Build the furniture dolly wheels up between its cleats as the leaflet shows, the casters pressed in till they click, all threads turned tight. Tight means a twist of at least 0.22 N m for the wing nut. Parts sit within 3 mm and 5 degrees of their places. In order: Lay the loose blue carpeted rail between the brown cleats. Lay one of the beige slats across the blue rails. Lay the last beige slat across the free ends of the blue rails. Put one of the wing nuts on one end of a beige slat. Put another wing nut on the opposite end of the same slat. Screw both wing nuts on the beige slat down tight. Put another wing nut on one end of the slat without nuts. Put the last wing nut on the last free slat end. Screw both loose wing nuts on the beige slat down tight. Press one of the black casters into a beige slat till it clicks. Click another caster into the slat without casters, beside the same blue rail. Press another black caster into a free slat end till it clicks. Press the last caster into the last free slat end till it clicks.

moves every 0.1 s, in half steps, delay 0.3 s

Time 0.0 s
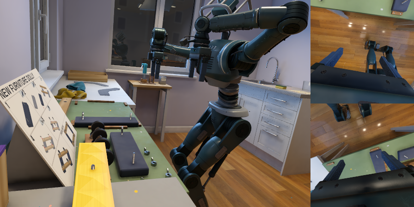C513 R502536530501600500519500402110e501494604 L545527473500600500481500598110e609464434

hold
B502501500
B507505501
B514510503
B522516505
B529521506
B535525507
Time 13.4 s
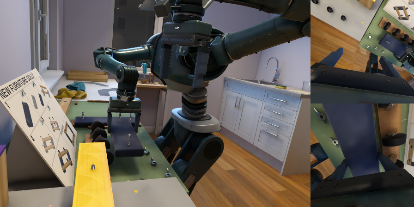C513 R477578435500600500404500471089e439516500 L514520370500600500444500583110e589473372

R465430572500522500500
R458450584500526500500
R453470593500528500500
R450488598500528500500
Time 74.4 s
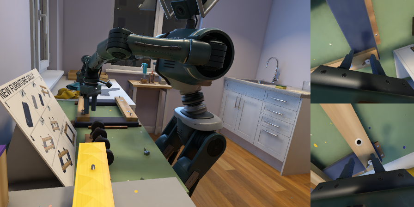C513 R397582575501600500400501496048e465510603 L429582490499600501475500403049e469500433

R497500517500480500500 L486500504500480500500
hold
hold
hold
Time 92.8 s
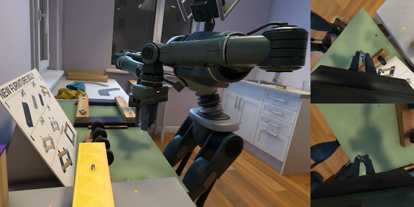C513 R491579454500600499401500485017e459518522 L499560400500600500435500424017e561495359

R459496603 L476508608499500502500
R460496601 L476508605
R460496601 L477508606
R462494602 L477508606
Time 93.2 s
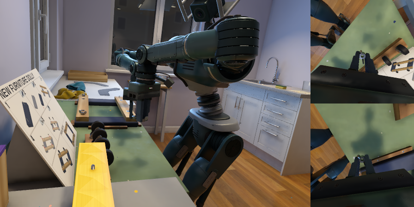C513 R482578476500600499401500485017e455515546 L494562423501600500435501424017e538493364

R463494603 L476508608e411500581
R463496603 L476508608
R465496604 L477508606
R468494603 L477508606
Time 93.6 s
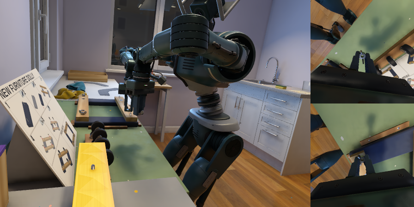C513 R473577498500600499401500485017e459512572 L489564447500600499436500424017e515493378

R470494604 L479508607
R470496604 L479508607
R471496605 L478508605502500501500
R473494606501500498500 L479508600
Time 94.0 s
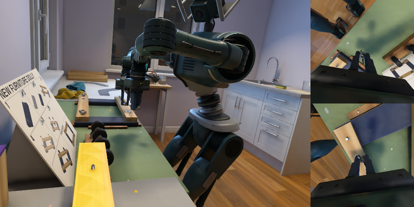C513 R466576521500600500401500485017e473508595 L484566470501600499436500424017e499494399

R475494607 L481514583
R477496606 L487522561
R477496606 L493530533
R477494606 L498532512
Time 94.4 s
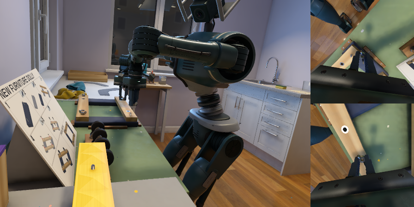C513 R459574544500600500401500485017e491505611 L480568493501600500436500423017e491497420

R477494606 L498520503
R476496605 L498508499
R476496605
R479496600
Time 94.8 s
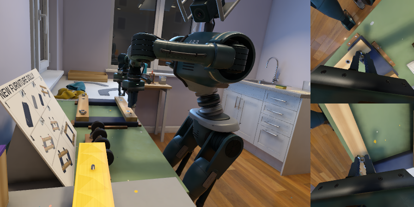C513 R454573568500600500401500485017e507502619 L478573502500600500436500424017e489502429

R482496582500500500500
R486500563
R491510536
R497520517
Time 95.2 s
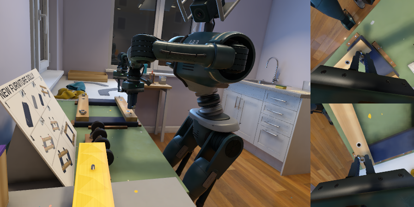C513 R449572590500600500401500485017e516500621 L478574502500600500436500424017e489502430

R499516506
R499506502e501508503
Re501508503
hold
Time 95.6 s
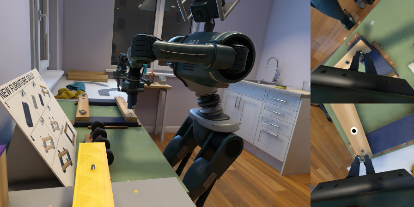C513 R447574600500600500401500485017e517499621 L478574502500600500436500424017e489502430

hold
hold
hold
R498508483 L491508516
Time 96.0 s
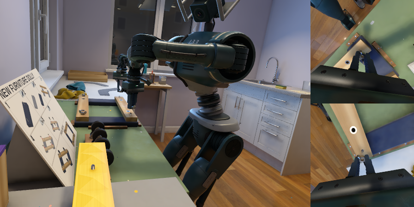C513 R447575600500600500401500485017e517500621 L478574502500600500436500423017e489502429

R498516471 L483518530
R499520481 L490522522
R501520498 L501520507
R500518504 L505518498
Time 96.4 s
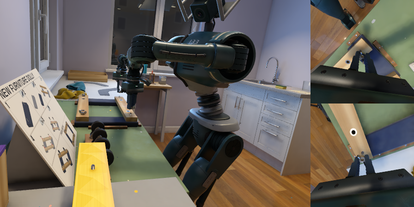C513 R447576598500600500401500485017e516501621 L477576504500600500436500424017e489503431

R500514504 L505514498
R500512504 L504512497
R500510504 L504510497
R500514504 L500510500
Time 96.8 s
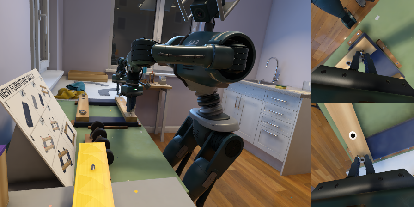C513 R447580597500600500401500485017e514501621 L476580506500600500435500424017e489505434

R499518502 L496512503
hold
R499516502
hold
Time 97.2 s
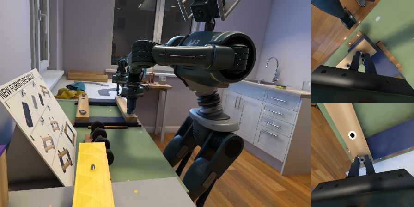C513 R447581597500600500401500485017e514501621 L477582505500600500436500424017e489506434

hold
R500510504
R501498503
R501494503
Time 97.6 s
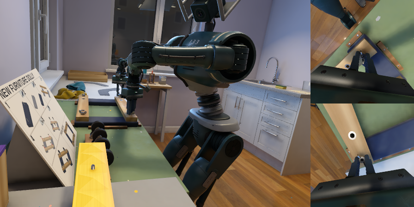C513 R447582597500600500401500485017e513501620 L477583505500600500436500424017e489507434

R503496499
R504498497
R502500497
R500500496
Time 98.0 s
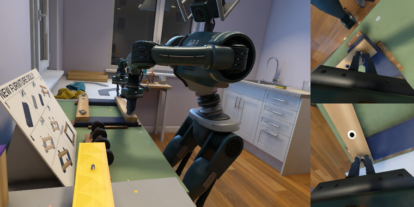C513 R447582597500600500401500485017e514501620 L477583505501600500436500424017e489507434

R498500495
hold
R497500498
hold
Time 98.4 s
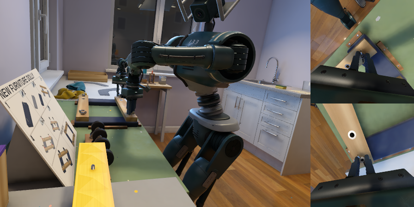C513 R447582597500600500401500485017e514501621 L477583505501600500436500424017e489507434

R497500501
R498500503
R501500503
R502504501
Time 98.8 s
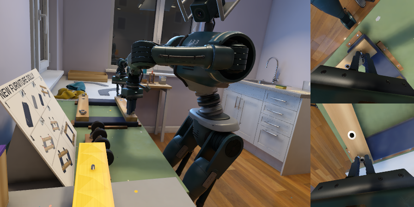C513 R447582597500600500401500485017e513501620 L477583505501600500436500424017e489507434

R501510498
hold
hold
hold
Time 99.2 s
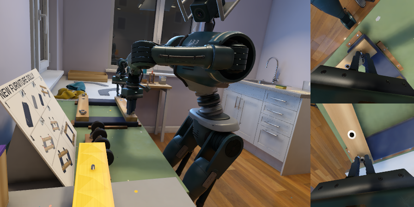C513 R447583597500600500401500485017e513501620 L477583505501600500436500424017e489507434

R501502498500522500500 L499500502502522501500
R500502500500550500500 L499500502500548500500
R500502500500576500500 L501500503500578500500
R500502500500598500500 L501500503500598500500
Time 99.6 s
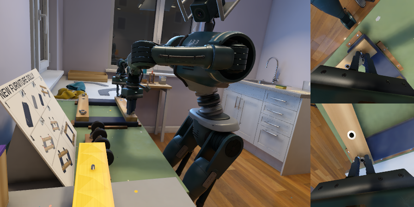C513 R447583597500600500401500487017e513501620 L477583505501600500434500425017e489507434

R500504500500608500500 L501500503500608500500
R500504500500608500500e500506500 L503500504501610498500e502498501
R500504500500608500500 L503500504501610498500
R500504500500610500500 L503500502501610498500
